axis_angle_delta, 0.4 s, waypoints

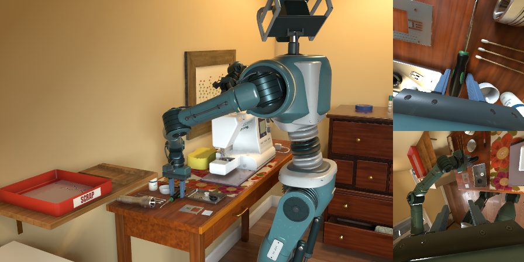R 362 -125 1123, -1 70 -71, 0 -71 -70, 45. L 478 67 779, 0 -1 -100, 100 3 0, 38. Base. Camera -365 1397 1382, 48 -85 -21, -87 -49 -2

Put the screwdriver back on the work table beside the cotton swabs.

right position: 0.0 0.0 0.0
left position: -1.0 0.0 11.0
base: 0.0 0.0 0.0
